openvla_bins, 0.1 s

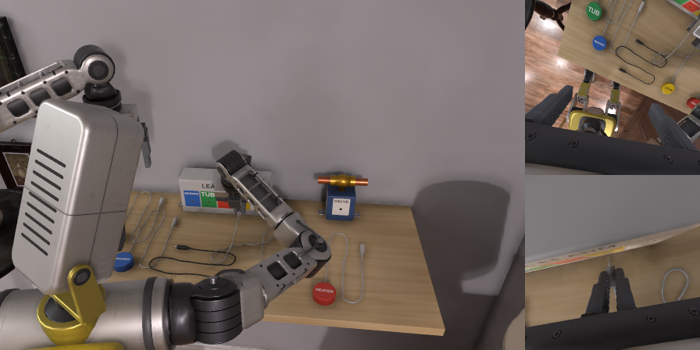R -66 99 1231, 6 59 81, 99 5 -10, 10. L -300 -25 887, 2 83 56, 99 -7 7, 110. Base. Camera 1698, -2 -83 -56

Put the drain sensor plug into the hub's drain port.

128 126 131 128 128 128 1 128 128 128 128 128 128 255 128 128 128
